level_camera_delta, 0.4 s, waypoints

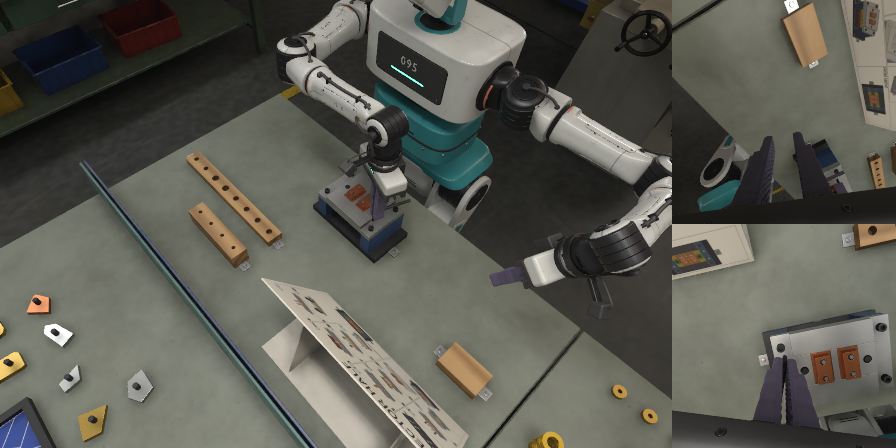R 99 839 626, 1 100 -1, -37 1 93, 6. L 328 776 426, -28 91 31, -90 -14 -40, 26. Base. Camera 983, 1 82 58, 100 -1 0

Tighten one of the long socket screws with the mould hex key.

R501505500500460500494 L500500501 B500500500
